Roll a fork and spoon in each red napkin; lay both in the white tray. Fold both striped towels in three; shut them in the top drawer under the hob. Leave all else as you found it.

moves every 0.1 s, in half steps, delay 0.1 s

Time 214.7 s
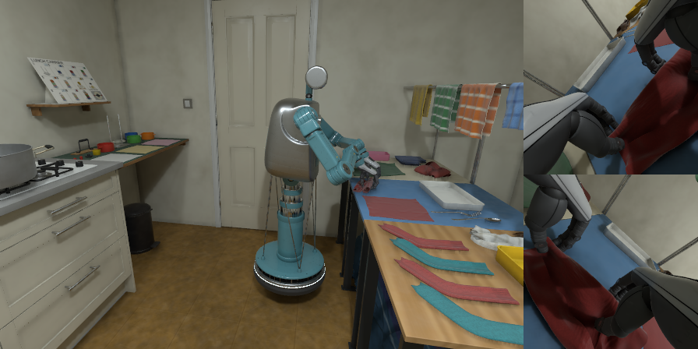C517 R651634628503600499595497469028t515522625i521567626m504563626e593598571 L668634662503600498414503551015t516471625i521440626m504443626e628587746

Rt500507500i500493500m500495500 Li500501499m500505500
Rt500507500i500492500m500494500 Lt500499500m500506500
Rt500507500i500493500m500494500 Lm500506499
Rt500508499i500492499m500494499 Lt500498500i500501500m500502499
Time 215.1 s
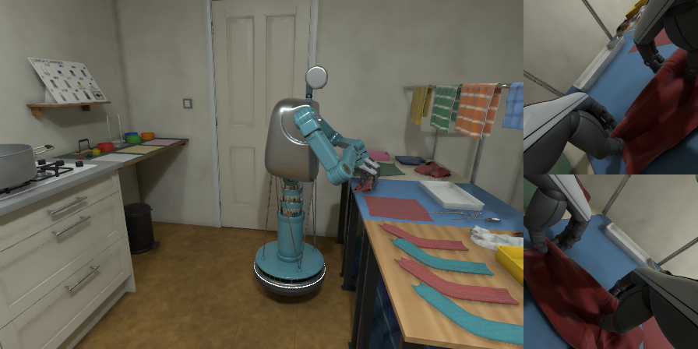C517 R651634628503600499595497469018t515526625i521561626m504558626e593598571 L668634662503600498414503551011t516471624i521441625m504448626e628587746

Rt500509499i500491499m500493499 Lt500492498i500505499m501503498
Rt500504499i500492499m500493499 Lt500487497i499508498m501504498
Ri500494499 Lt501485496i499509497m501505498
Rt500504499m500498499
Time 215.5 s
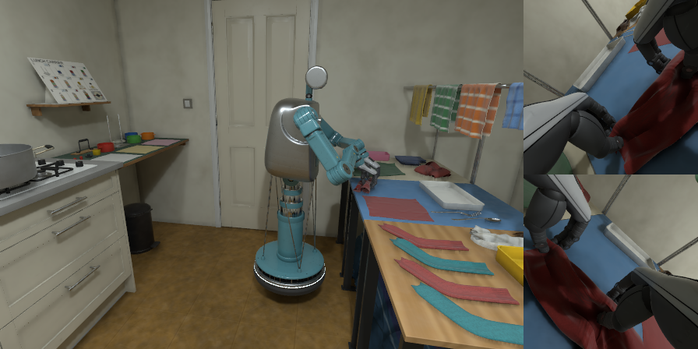C517 R651634628503600499595497469010t515529625i522556627m504552626e593598571 L668634662503600498414503551005t516467624i521445625m504450625e627587746

Rt500510498i499493497m500498498 Lm500505498
Rt501515496i499490496m500496497 Lt501488497i500506498
Rt501518495i499488495m500495497
Li500507498
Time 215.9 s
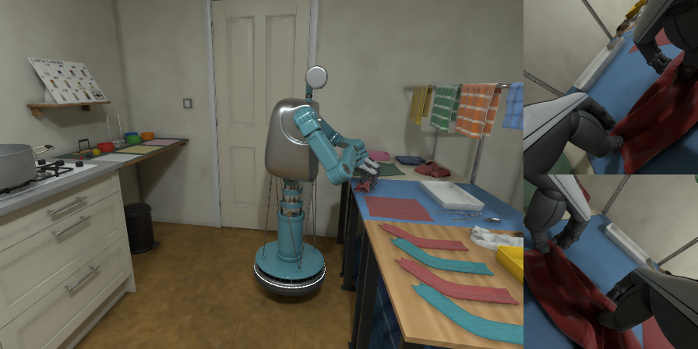C517 R651634628503600499595497469008t516531625i521555626m504551625e593598571 L668634662503600498414503551004t516467624i521445625m504450625e628587746

Lt501487496m500506497
hold
Lt501486496
hold
Li499508497
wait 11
R502498500 L502496500
R502492500 L502490500
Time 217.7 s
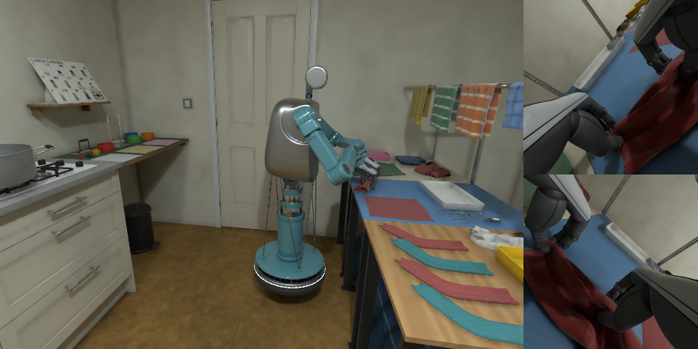C517 R651634628503600499595497468007t516531625i522555626m503551625e593598571 L668634662503600498414503551004t516467624i521445625m503451625e628587746

R500484500 L502484500t500488497i500507498m501505498
R498476502 L500478500t500492498i500504499m501504499
R500472502 L500472500t500493498
R500468500 L500470500
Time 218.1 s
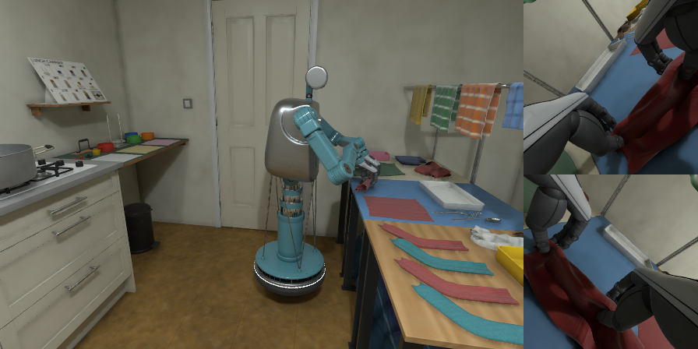C517 R651630628503600499595497468007t516532625i522555626m503551625e593598571 L668630662503600498414503551004t516467625i521445625m504451626e628586747

R500468500e516488499 L500468500
R500468500 L500468500
R500468500 L500470500e513482502
R500468500 L500470500
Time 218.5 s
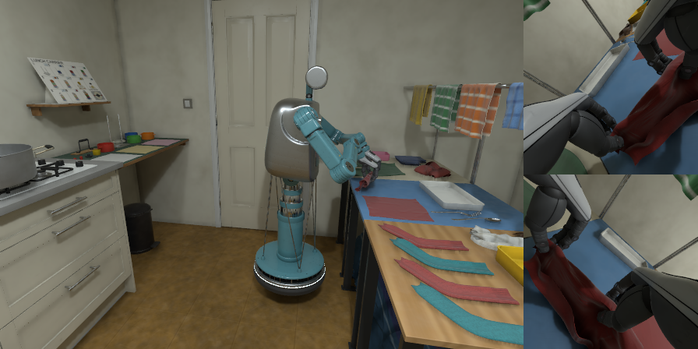C517 R651624628503600499595497469007t516532625i522555626m503551625e596596571 L668624662503600498414503551004t516468625i521445625m504451626e630584747

R500468500 L500468500
R500470500 L502468500
R500472500 L502472500
R500474500 L500476500
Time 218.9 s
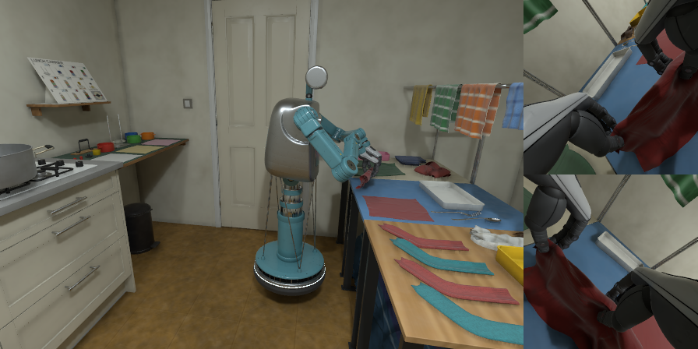C517 R651617627503600499595497469007t516532625i522555626m503551625e599594572 L669617662503600498414503551004t516468625i521445625m504451626e632581747

R500480500 L500480500
R500486500 L500486500
R500492500 L500492500
hold
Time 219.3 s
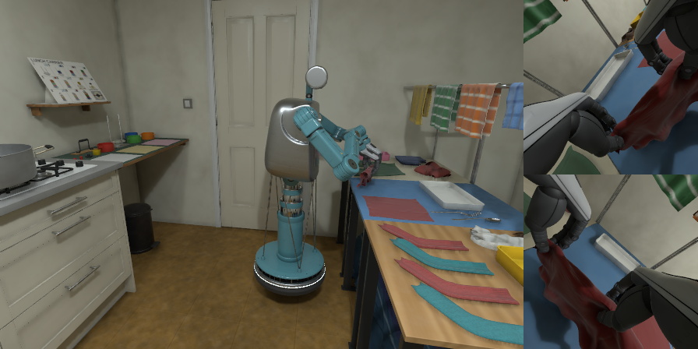C517 R651613627503600499595497469007t516532625i522555626m503551625e600593573 L668613662503600498414503551004t516468625i521445625m504451626e634579747

L500500500
hold
hold
hold
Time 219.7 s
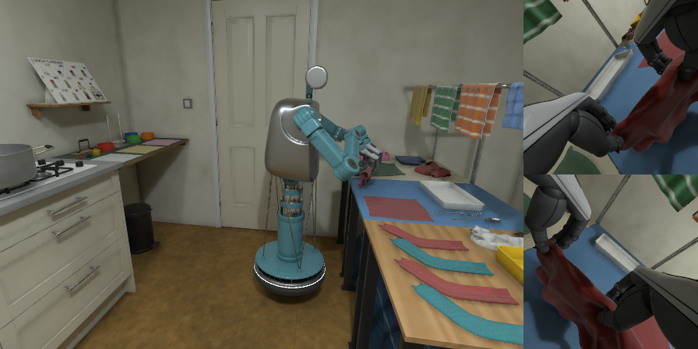C517 R651613627503600499595497469007t516532625i522555626m503551625e601593573 L668613662503600498414503551004t516468625i521445625m504451626e634579747

hold
hold
hold
hold
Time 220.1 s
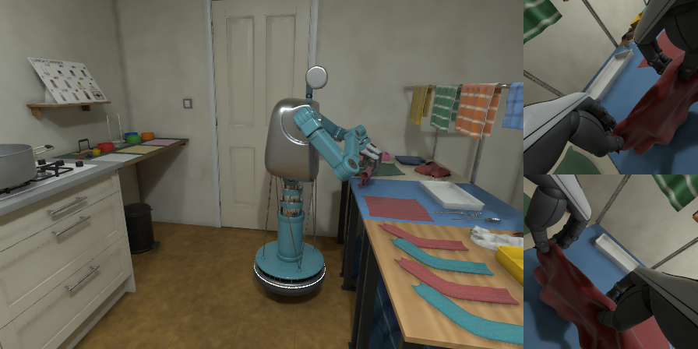C517 R651613627503600499595497469007t516532625i522555626m503551625e601593573 L668613662503600498414503551004t516468625i521445625m504451626e634579747

hold
hold
hold
hold
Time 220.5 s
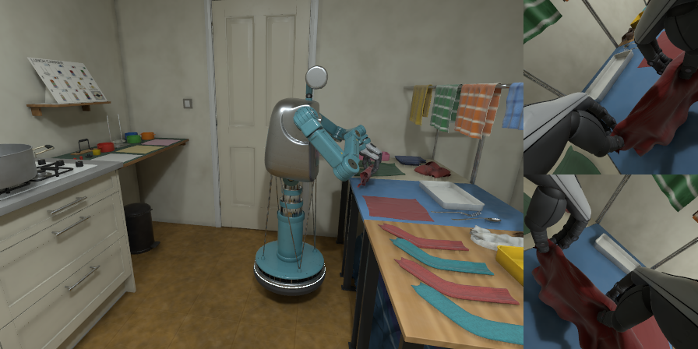C517 R651613627503600499595497469007t516532625i522555626m503551625e601593573 L668613662503600498414503551004t516468625i521445625m504451626e634579747

hold
R510498498500498498500 L506498499500498498500
R520494496499494496500 L514496497497496496500
R531492492499492494500 L523494494497494494500
R539490491497490492500 L527492493497492492500
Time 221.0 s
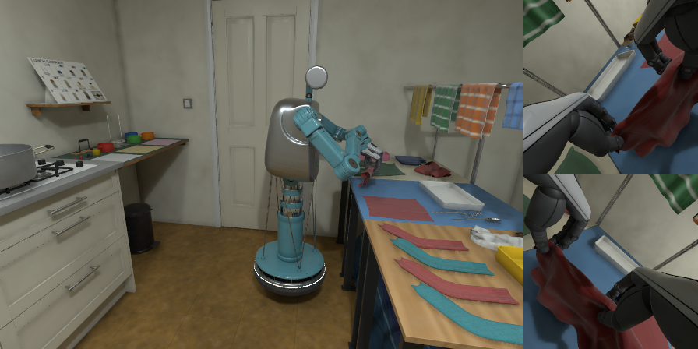C517 R654612627505600499596495471007t516532625i522555626m503551625e601592572 L670613661504600497413505550004t516468625i521446625m504451626e634579746

R547490489496488491500 L533490492496490491500
R551488489498488490500e511478482 L537488493496488489500
R555488488498488488500e511478482 L537488491496488489500t500490498i500505499m500504498
R555488488498486488500e509480484 L537488491498488488500t500489497i500506498m500505498
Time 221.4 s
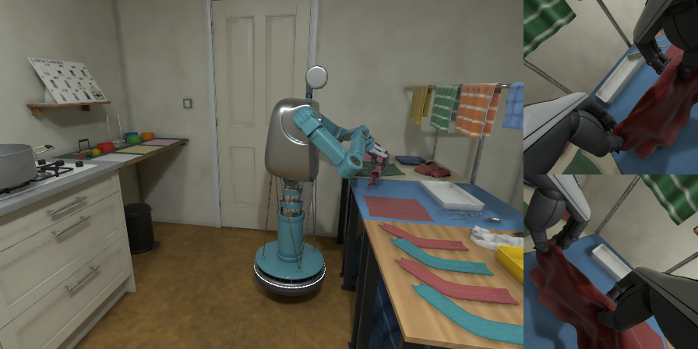C517 R664610624511599497597488478007t516532625i522555626m503551625e603589569 L678610660512599496410512543004t516468625i521446625m504451626e635579744

R553488488496486489500e508482486 L539488491496486491500t500487497
R553488488496486489500e508484488 L539488491496486491500t501485496i499508497m501506497
R555488488498486488500e508484488 L537488491496488489500t501484496i499509497
R553488488498488488500e508484488 L537488491496488489500t501483495
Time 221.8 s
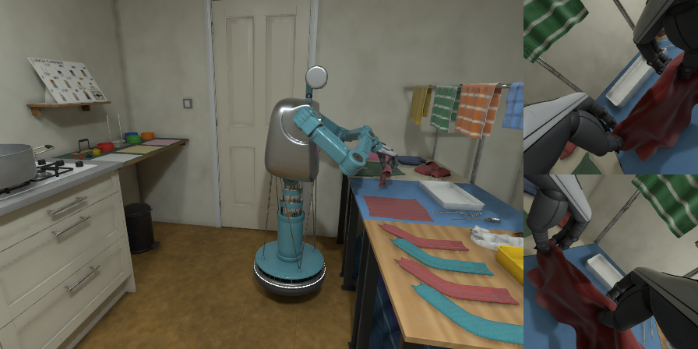C517 R676608621520598495597480489007t516532625i522555626m503551625e605585566 L686608658519598495408520533004t516467625i521446626m504452626e636580740

R549488489498488490500 L535488494496488489500
R543490490499488492500 L531490492498490490500t501485496
R535492492499492492500 L523492494499492492500t501484495
R525494493499494494500 L518494497
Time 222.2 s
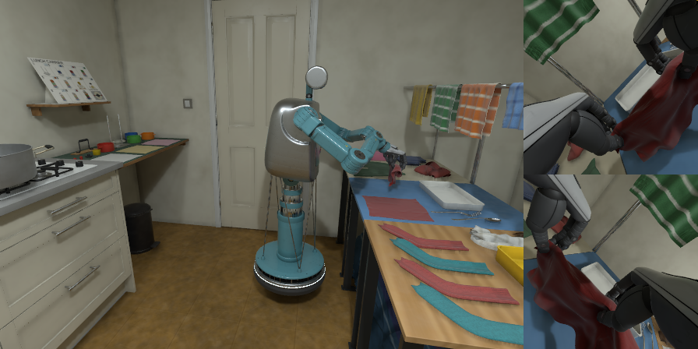C517 R686606619526596496596473497007t517532625i522555626m503551625e607582564 L694606657527596495407527525003t516467625i521446626m504452626e638580736

L510498498500498498500i499510496
L504500499500498498500t500488496i499507497m501505497
Lt500490497i499505498m500504498
R500500500 L498500500
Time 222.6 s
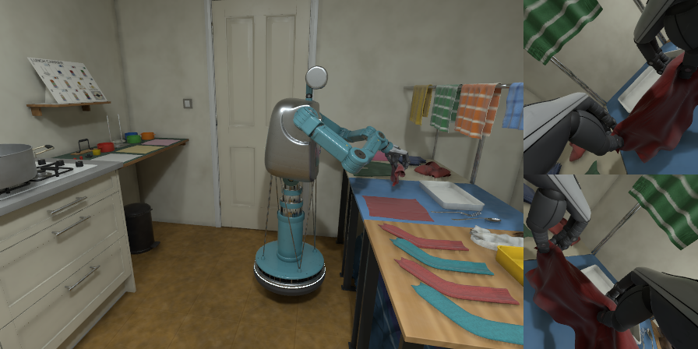C517 R689605619528596496596472499007t517532625i522555626m503551625e607581564 L696605656528596495407529523004t516468625i521446626m504452626e638580734

Lm500504498
R500500500
hold
hold
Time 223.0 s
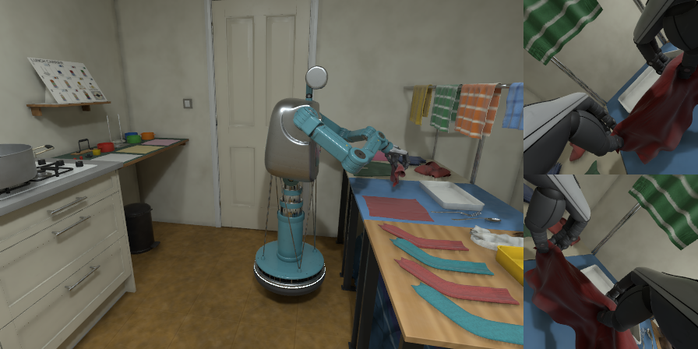C517 R689605619528596496596472499007t517532625i522555626m503551625e607581564 L696605656528596495407529523004t516468625i521446626m504452626e638580734

B503498500
B512491500
B524481500
B535473499
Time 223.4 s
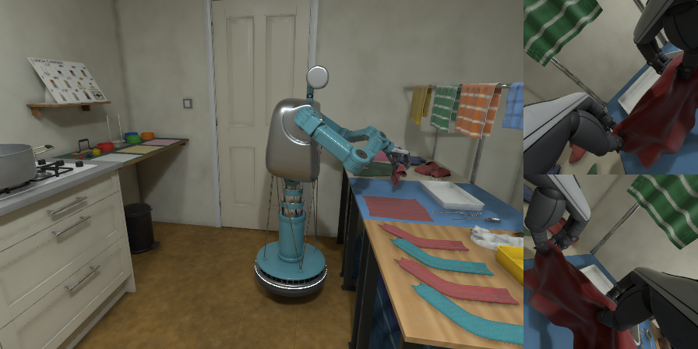C517 R691605616529596496596471499007t517532625i522555626m503551625e609581562 L698605654529596495407529523004t516468625i521446626m504452626e640580732

B542469499
B543468500
B538471500
B530477500
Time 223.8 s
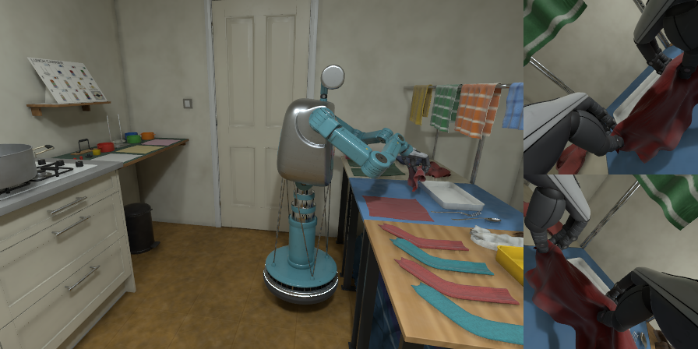C517 R707605598528596496596472498007t517532625i522555626m503551625e623581546 L714606636528596495407529523004t516468625i521446626m504452626e654580716

B519485500
B507494500
hold
hold
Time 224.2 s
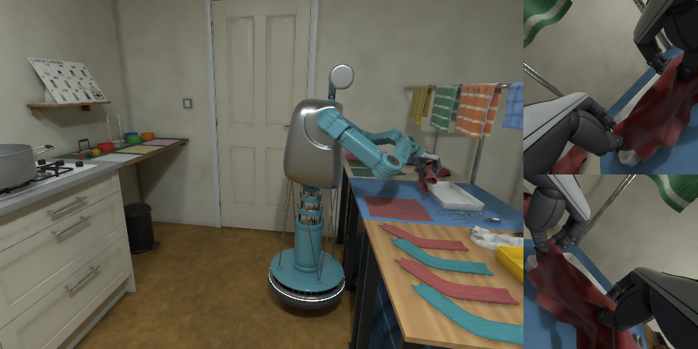C517 R713605591528596496596472498007t517532625i522555626m503551625e631581537 L720606629528596495407529523004t516468625i521446626m504452626e662580707

hold
hold
hold
hold
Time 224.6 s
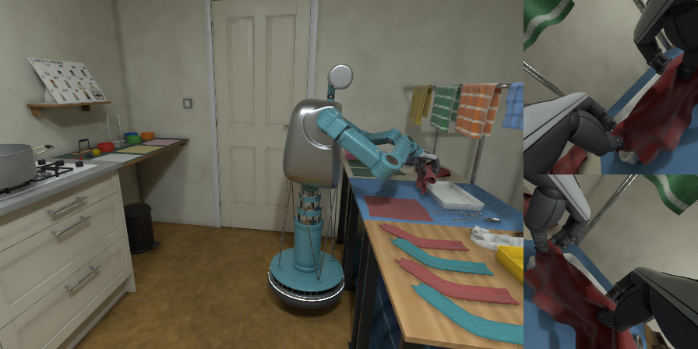C517 R713605592528596496596472498007t517532625i522555626m503551625e631581538 L719605630528596495407529523004t516468625i521446626m504452626e662580708

hold
hold
hold
hold
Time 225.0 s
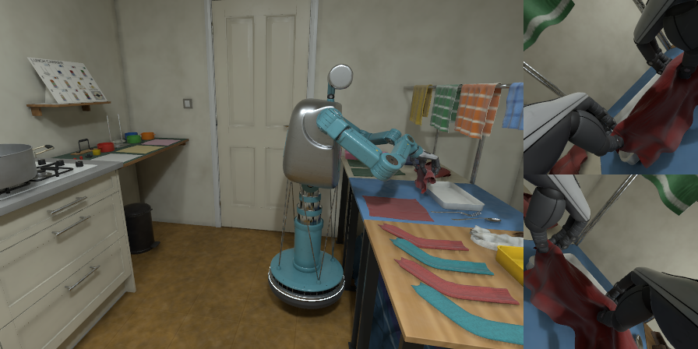C517 R713605592528596496596472498007t517532625i522555626m503551625e631581538 L719605630528596495407529523004t516468625i521446626m504452626e662580708

hold
R500498500 L500498500
Re504506499 Le504506499
Re508512497 Le508512501
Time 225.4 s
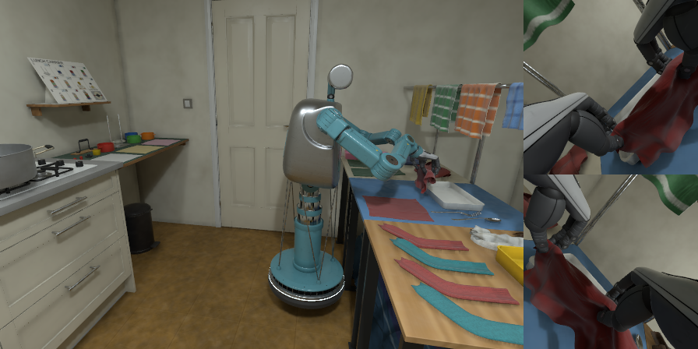C517 R713605592528596496596472498006t517532625i522555626m503551625e631581538 L719605630529596495407529523004t516468625i521446626m504452626e662580708

R500498500e511516496 Le512516500
Re513518495 Le514518499
Re515520495 L500496500e516522497
Re519524494 Le520524496
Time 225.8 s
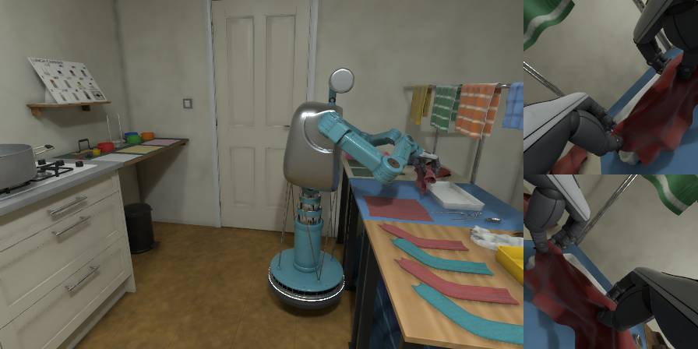C517 R713605592528596496596472498006t517532625i522555626m503551625e633584537 L719605630528596495407529524004t516468625i521446626m504452626e664583708

Re522526496 Le522526496
Re524528496 Le524528496
Re526528497 Le523530494
Re526530497 Le525530493
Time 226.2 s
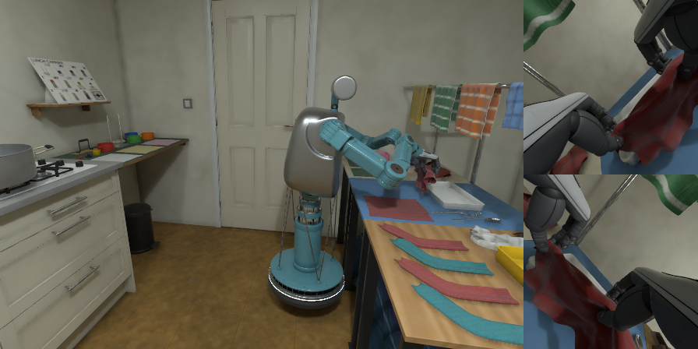C517 R713605592528596496596472498006t517532625i522555626m503551625e637590536 L719605630528596495407529523004t516468625i521446626m504452626e668589707

Re526530499 Le525528491
Re526528499 Le525528491
Re529526501 Le524528489
R498500500e529526501 Le526526489
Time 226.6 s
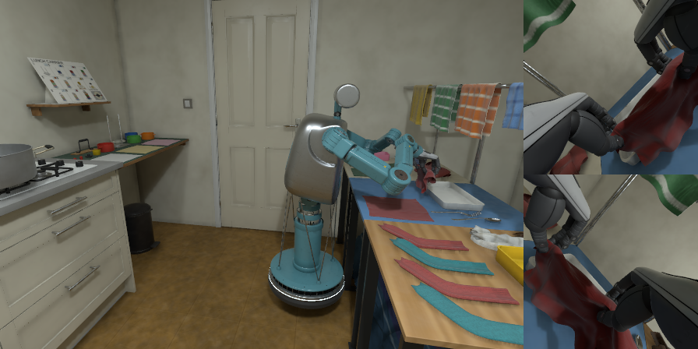C517 R713605592528596496596472498006t517532625i522555626m503551625e643596536 L719605630529596495407529524004t516468625i521446626m504452626e674595705

Re525522502 L500500500e523522490
R500500500e523518502 L500502500e519520490
Re518516501 Le517516493
R500502500e514514501 L500502500e513512494
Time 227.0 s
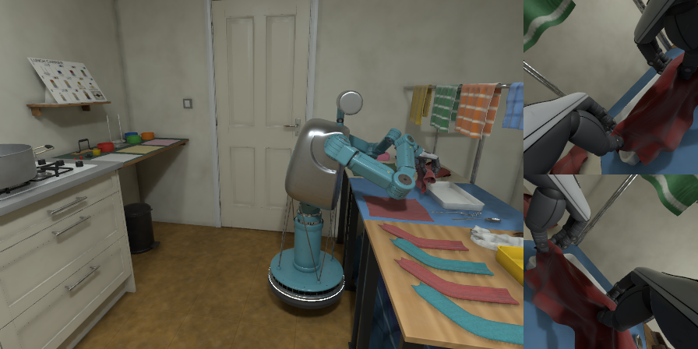C517 R713605592528596496596472498006t517532625i522555626m503551625e648601536 L719605630529596495407529523004t516468625i521446626m504452626e678600703

Re508508501 Le509508494
L500502500
hold
R500502500
L500502500
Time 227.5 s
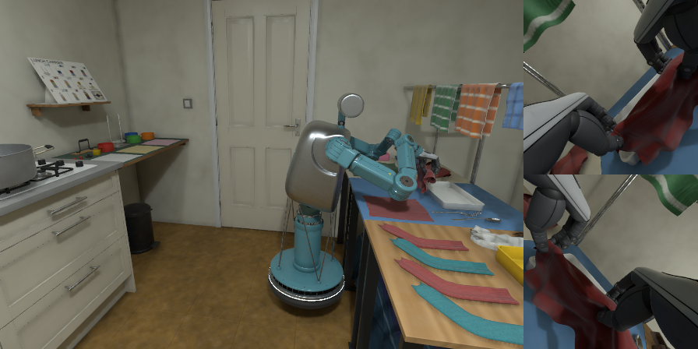C517 R713605592528596496596471498006t517532625i522555626m503551625e650603536 L719605630529596495407529524004t516468625i521446626m504452626e680602702

hold
hold
hold
R510500498499500496500 L509502496499500496500
R523500494499500492500 L523502494499500492500
